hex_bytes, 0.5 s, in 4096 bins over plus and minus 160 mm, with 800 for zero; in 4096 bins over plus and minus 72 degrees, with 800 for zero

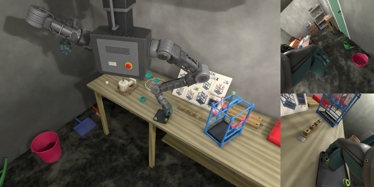R 180 1056 1050, 0 100 1, 72 0 -69, 24, tips 15 27 124, 24 66 125, 6 66 125, -10 40 66. L -586 625 1309, -1 100 0, 56 1 83, 26, tips 15 -26 124, 24 -68 126, 6 -67 125, -10 -40 66. Base. Camera 1078, -2 63 78, 100 3 0

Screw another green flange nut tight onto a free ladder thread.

800800800800800800E5980286080180079D8018007A5800800800800800800800800800800B87800800800800800800800800800800800800800800800
